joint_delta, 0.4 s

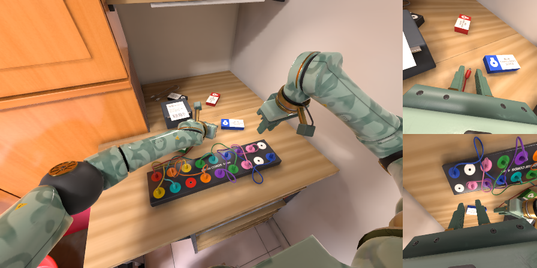R joints 42 62 -15 132 125 -142 101, 430 -335 148, 27 -1 -96, -1 100 -2, 26. L joints 80 -12 -96 56 36 -39 -111, 619 -221 31, 62 -56 -55, -66 -75 1, 26. Torso joints 251. Base. Head -20 47. Camera 179 -28 485, 64 -24 -73, -34 -94 0

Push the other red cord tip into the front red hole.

L486489494469482522498500
